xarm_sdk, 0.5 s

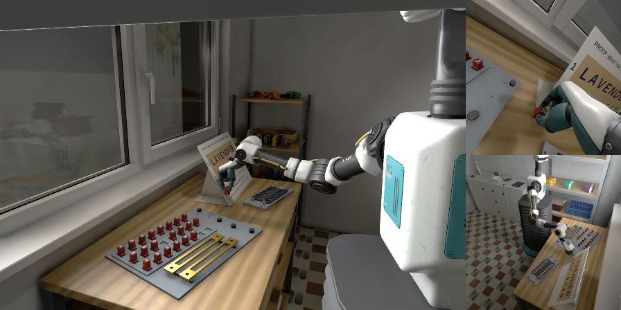R 509 -633 100, 0 0 -100, 90 -43 0, 4, tips 15 34 124, 16 61 126, 6 44 70, -10 40 62, -21 39 56. Base. Camera 280 516 544, 17 -95 -25, -98 -18 2
arm.set_servo_cartesian([509.4, -633.4, 100.4, 179.9, -0.1, 64.5])
arm.set_gripper_position(31)
arm.move_thumb(15.2, 33.6, 124.3)
arm.move_index(15.8, 60.8, 126.1)
arm.move_middle(6.4, 43.5, 70.1)
arm.move_ring(-10.0, 40.2, 62.0)
arm.move_little(-21.4, 39.5, 56.1)
base.move(0.0, 0.0, 0.0)

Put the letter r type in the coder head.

arm.set_servo_cartesian([411.1, -724.3, 102.3, 179.9, -0.1, 64.1])
arm.set_gripper_position(0)
arm.move_thumb(15.9, 38.6, 122.9)
arm.move_index(16.5, 55.0, 123.9)
arm.move_middle(6.3, 43.3, 70.2)
arm.move_ring(-10.1, 40.3, 61.9)
arm.move_little(-20.5, 38.9, 56.7)
base.move(0.0, -0.2, 0.0)
